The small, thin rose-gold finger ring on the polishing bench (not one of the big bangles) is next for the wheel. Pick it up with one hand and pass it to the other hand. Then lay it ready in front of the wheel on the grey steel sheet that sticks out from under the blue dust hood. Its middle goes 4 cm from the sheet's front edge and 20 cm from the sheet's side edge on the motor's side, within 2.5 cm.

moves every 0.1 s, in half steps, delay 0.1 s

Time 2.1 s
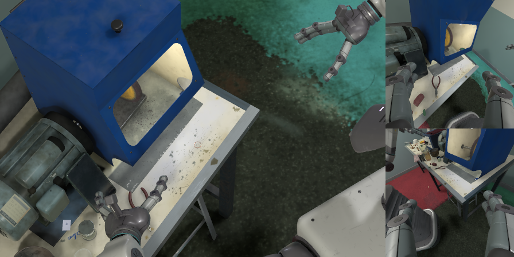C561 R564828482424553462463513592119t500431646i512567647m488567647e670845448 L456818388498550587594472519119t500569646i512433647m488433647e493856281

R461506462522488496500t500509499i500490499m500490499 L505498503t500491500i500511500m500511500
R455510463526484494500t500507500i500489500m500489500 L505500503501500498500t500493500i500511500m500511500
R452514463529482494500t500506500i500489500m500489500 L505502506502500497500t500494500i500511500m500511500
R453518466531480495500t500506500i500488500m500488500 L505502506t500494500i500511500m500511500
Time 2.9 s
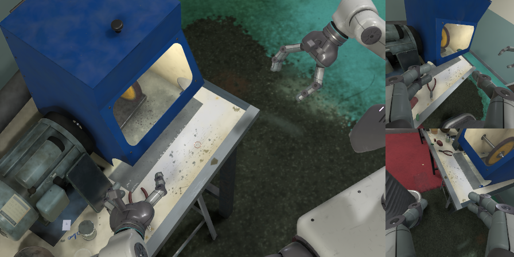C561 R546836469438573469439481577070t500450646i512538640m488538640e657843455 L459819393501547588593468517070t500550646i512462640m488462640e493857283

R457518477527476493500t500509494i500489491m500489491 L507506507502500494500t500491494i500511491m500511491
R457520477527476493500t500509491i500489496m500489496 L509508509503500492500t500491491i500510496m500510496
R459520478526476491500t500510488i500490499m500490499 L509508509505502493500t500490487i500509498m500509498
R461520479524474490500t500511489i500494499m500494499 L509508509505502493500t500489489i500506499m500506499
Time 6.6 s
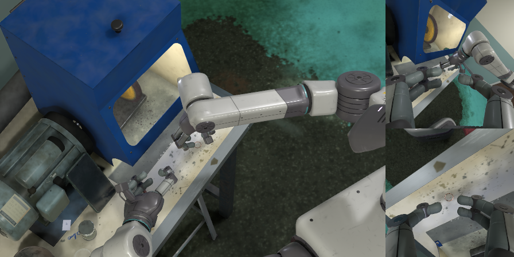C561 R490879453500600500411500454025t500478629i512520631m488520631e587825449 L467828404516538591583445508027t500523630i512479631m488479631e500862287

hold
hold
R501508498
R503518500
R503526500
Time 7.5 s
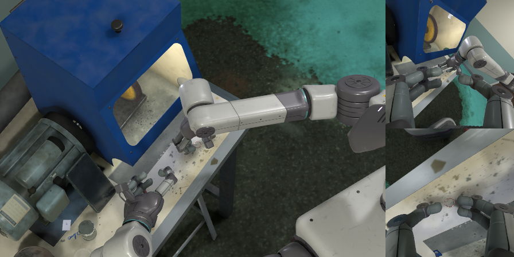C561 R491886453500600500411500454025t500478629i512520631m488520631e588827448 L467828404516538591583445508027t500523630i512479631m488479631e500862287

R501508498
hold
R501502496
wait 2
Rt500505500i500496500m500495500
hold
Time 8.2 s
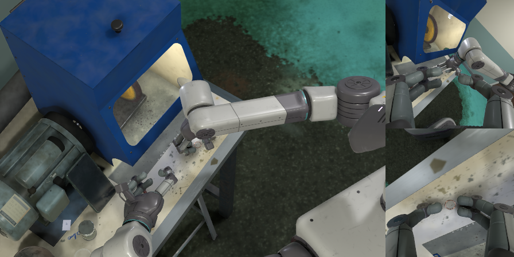C561 R491887453499600500411500454023t500479629i512520630m488519630e588828448 L467828404516538591583445508027t500523630i512479631m488479631e500862287

Ri500496500
Rt500503501i500496501m500496501
Ri500496501m500496501
Rt500503501i500496501m500495501
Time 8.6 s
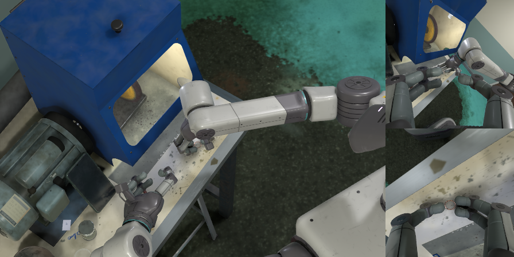C561 R491887453499600500411500454014t500484629i512515630m488515630e588828448 L467828404516538591583445508027t500523630i512479631m488479631e500862287

Rt500503500i500495500m500495500
Rt500499500i500499500m500499500
Rt500501498i500498498m500498498
Rt500503498i500498498
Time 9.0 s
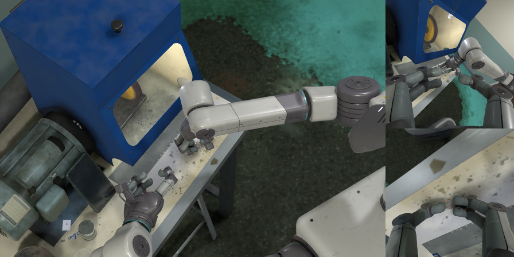C561 R491887453499600500411499454011t500484629i512513630m488512630e587828448 L467828404516538591583445508027t500523630i512479631m488479631e500862287

R501502498i500497499m500497499
hold
hold
R501494498 L503506502500500497500
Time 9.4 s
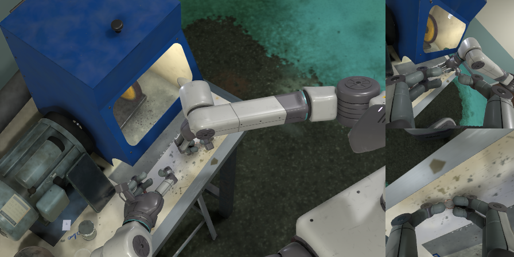C561 R491887453499600500411499454011t500484629i512513631m488512631e587828448 L467828404516538591583445508027t500523630i512479631m488479631e500862287

R501486498 L506510509502502494500
R501480498 L509512511503502492500
R502476497 L511514513503502490500
R507472493497498500500 L511516513503504490500
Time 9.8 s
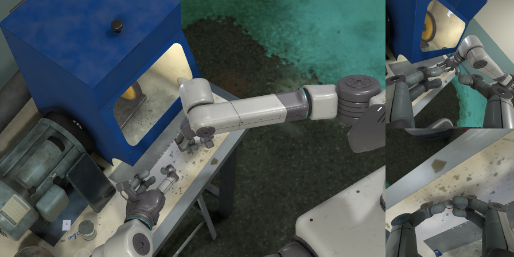C561 R491884453499600500411500454011t500484630i512513631m488512631e588827449 L469831407519536591580441506027t500523630i512479631m488479631e502863288

R514470488496496502500 L512518514504504488500
R516476484488492506500 L513522517503504485500e510514524
R516486482481486513500 L516524519503504485500
R513494482476482517500e539514518 L516524522503506485500
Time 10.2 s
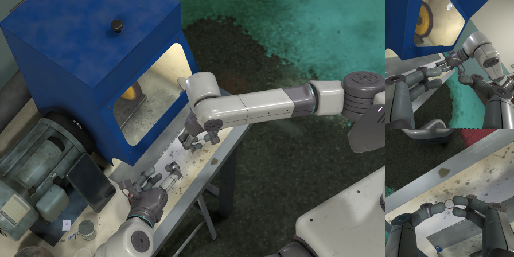C561 R494879450494599491415491449011t500484630i512513631m488512631e593828452 L472835411526531592574433502027t500523630i512479631m488479631e505866291

R512498484474482519500 L518526523504506483500
R507496487475482521500 L518528523503506482500
R507498487474482523500 L520532524504508481500
R507498487476482523500 L520530527503508482500
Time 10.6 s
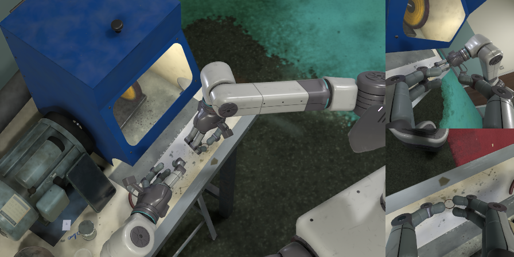C561 R496878447482594471425467442011t500484630i512513631m488512631e602833455 L477841417534524591565424496027t500523630i512479631m488479631e508868295

R507498487476482523500 L522530528503506482500
R505496489477484525500 L522530528503506482500
R506494492477484525500 L522534531503508482500
R505494493477484525500 L524530532502508484500
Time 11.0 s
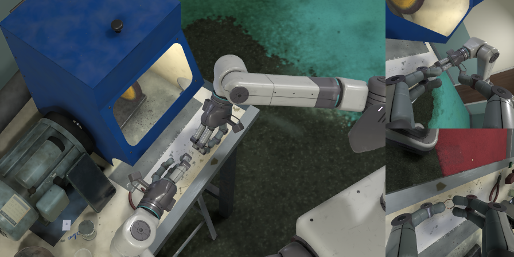C561 R497877445469581450443442441011t500484630i512513631m488512631e608838455 L483849425543517589552415491027t500523630i512479631m488479631e511871300

R505492496479484526500 L522528531500508486500
R505490496479486529500 L521526530500506486500e509512539
R508490496479488529500 L522524528501504488500
R508488499479488529500 L522522528501504491500
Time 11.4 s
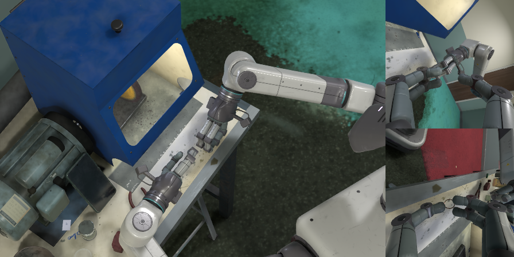C561 R498876444461566436461425446011t500484630i512513631m488512631e613843453 L487854431548512587544411488027t500523630i512479631m488479631e513873307

R507486500481488530500 L520518527500504493500
R507486500481488530500 L517516524499504494500
R509486504481490530500 L517516524501502496500
R508484506481492530500 L517512524
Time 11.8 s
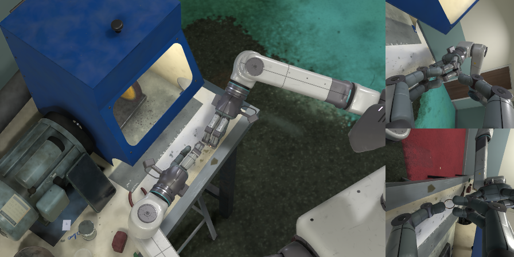C561 R499872445454546424484411457011t500484630i512513631m488512631e615847450 L491858438551510586540409487027t500523630i512479631m488479631e514874311

R510482507482492532500 L516510522500500497500
R510482507482494532500 L513508519
R510482510481494533500 L512506518
R509482511481496533500 L513504517
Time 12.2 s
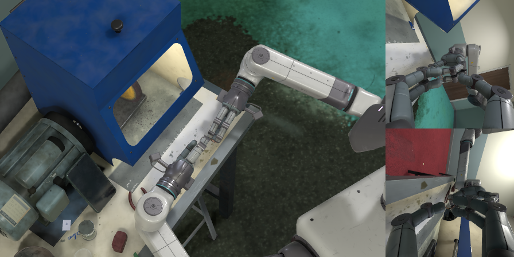C561 R502868448449519416512405471011t500484630i512513631m488512631e615850447 L495860443551509585538409487027t500523630i512479631m488479631e515874314

R508480516481496533500 L511504515
R507480515482498532500 L509504511
R503480512485500528500e474488499 L507502510
R497484508488500523500e472484502 L507500510
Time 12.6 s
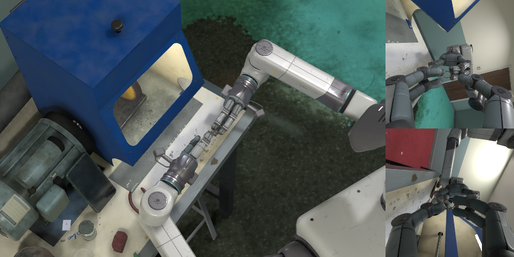C561 R502864451448497414533407484011t500484630i512513631m488512631e612850445 L497861447551509586538409487027t500523630i512479631m488479631e515874317

R491486506493500517500 L507500507
R487492498 L504500505
R487492493499500502500 L503498502
R492496494500500500500
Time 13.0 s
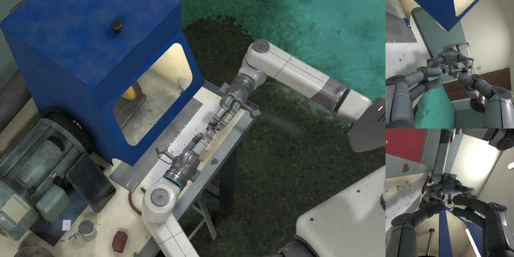C561 R500862451449492415538409486011t500484630i512513631m488512631e607849445 L498862448551509585538409487027t500523630i512479631m488479631e516875318

L501498498
hold
hold
hold
L504498505e504502522
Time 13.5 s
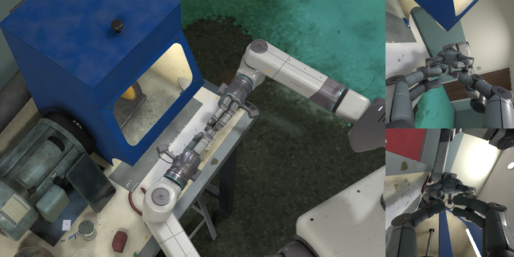C561 R500862451449491415538409486011t500484630i512513631m488512631e607848445 L498861448551509586538409487027t500523630i512479631m488479631e516875318

L508500513503502500500e505502528
L511500515
L509500511
L506500509
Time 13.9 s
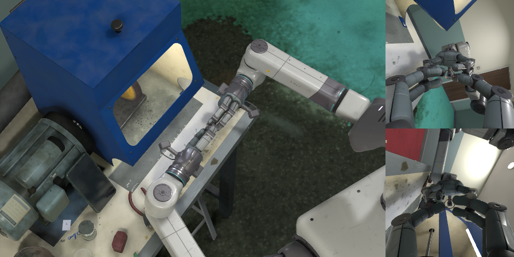C561 R500862451449492415538409486011t500484630i512513631m488512631e607848445 L500862452552508585538409486027t500523630i512479631m488479631e517875321

L505500506
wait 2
L501498498
R499498494
Lt500496499i500502500m500502500
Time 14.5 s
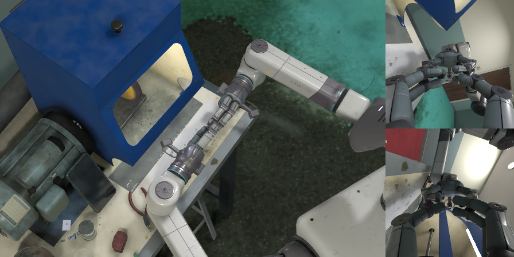C561 R500862452449492415538409486011t500484629i512513631m488512631e607848445 L500862453552508585538409486026t500523630i512479630m488479630e517875322

Lt500494499i500505500m500505500
Lt500495500
Li500504500m500505500
Lt500498500i500504500m500505500
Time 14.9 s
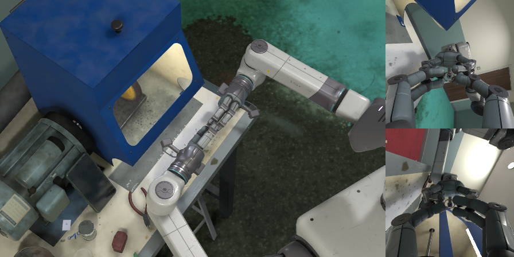C561 R500862452449492415538409486011t500484629i512513631m488512631e607848445 L501862453552508585538409486016t500517629i512484630m488484630e517875322

Lt500498500i500504500m500505500
Lt500497500i500504500m500505500
Lt500497500i500504500m500499500
Lt500501500i500504500
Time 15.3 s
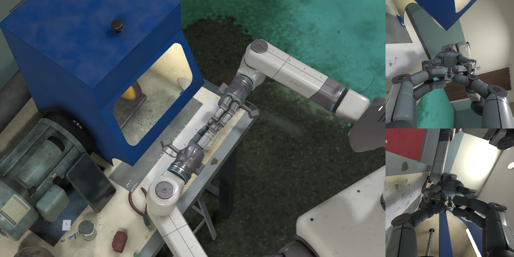C561 R500862452449492415538409486011t500484629i512513631m488512631e607848445 L500862453552508585538409486011t500515629i512488630m488487630e517875322

Lt500502500i500501501
Lt500499500i500501500m500502500
Lt500497499i500501499m500504499
Rt500503499i500497498
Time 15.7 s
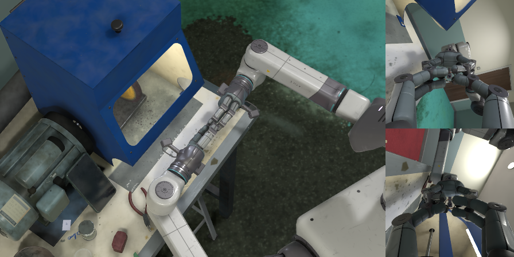C561 R500862451449492415538409486009t500485629i512512630m488510630e607848445 L501862453552508585538409486009t500515629i512489630m488488630e517875322

Lt500501501i500504501m500500501
Ri500497499 Lt500501501m500499501
Li500504501
Lt500499500
